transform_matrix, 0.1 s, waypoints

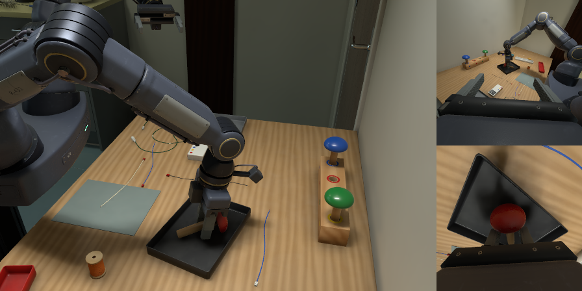R 519 -258 21, -19 -5 -98, 26 -96 0, 36. L 380 283 314, 27 -94 -22, -95 -30 7, 110. Base. Camera 552 -881 615, 0 85 -52, 100 0 0
right matrix: 0.945 0.262 -0.194 0.519 0.257 -0.965 -0.054 -0.258 -0.201 0.001 -0.980 0.021; gripper: 0.036
left matrix: 0.132 -0.953 0.273 0.380 -0.192 -0.295 -0.936 0.283 0.973 0.071 -0.222 0.314; gripper: 0.110
base: 0.000 0.000 0.000

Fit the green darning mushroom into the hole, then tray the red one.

right matrix: 0.947 0.263 -0.184 0.518 0.258 -0.965 -0.051 -0.258 -0.191 0.001 -0.982 0.021
left matrix: 0.131 -0.953 0.274 0.380 -0.192 -0.295 -0.936 0.283 0.973 0.070 -0.222 0.314
base: 0.001 0.000 0.000
